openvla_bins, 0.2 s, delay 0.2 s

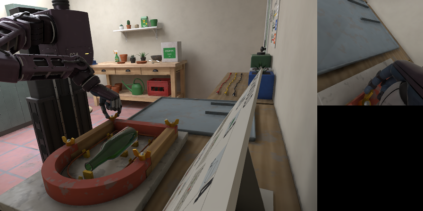R -166 32 740, 6 96 29, 100 -6 -1, 9, tips -3 25 101, 16 57 105, 5 37 62, -8 34 54, -18 33 49. Base. Camera 321, -6 -95 -29

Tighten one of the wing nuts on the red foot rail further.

135 118 121 127 110 123 79 133 126 128 127 130 128 128 128 128 128 128 128 128 128 128 128 128 128
